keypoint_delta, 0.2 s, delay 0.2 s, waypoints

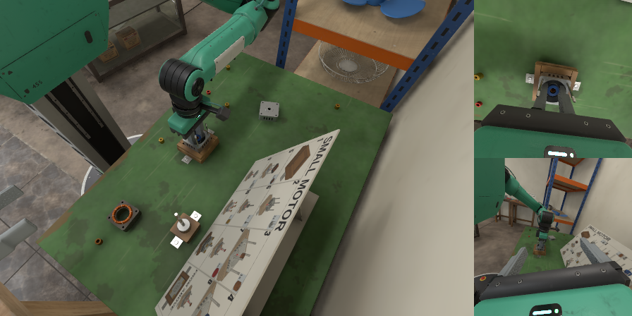R -311 338 110, 65 7 75, 71 -42 -57, 110. L -114 573 396, 0 100 0, -54 0 -84, 22. Base. Camera 617, 0 87 50, 100 0 0

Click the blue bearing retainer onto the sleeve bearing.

R500500500500501500500500500 L500505500514499520490499483 B500500500
